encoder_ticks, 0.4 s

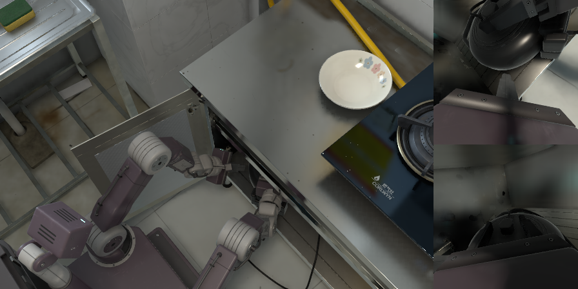R joints -17 66 90 159 56 8, 660 80 111, 80 56 -20, 57 -82 0, 70. L joints 3 44 118 158 23 -46, 557 178 48, 63 -11 -77, -72 -43 -54, 0. Torso joints 19. Camera 81 -485 1729, 25 41 -88, 77 -63 -8
1851,2797,3073,3860,2683,2143,70,2086,2544,3393,3840,2306,1527,0,19

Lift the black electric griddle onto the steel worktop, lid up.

1849,2801,3063,3860,2675,2145,30,2087,2544,3393,3840,2306,1527,0,19
